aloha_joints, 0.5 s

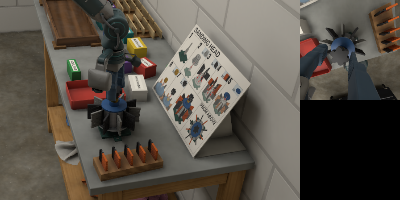R joints 6 44 91 0 46 -150, 635 -66 149, 0 0 -100, -58 -81 0, 60. Torso joints 281. Camera 291 -1296 993, 30 78 -55, 95 -31 8
[0.108, 0.762, 1.582, -0.004, 0.795, -2.622, 0.67, 0.281]

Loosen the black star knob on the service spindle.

[0.064, 0.739, 1.629, -0.003, 0.773, -1.412, 0.67, 0.281]
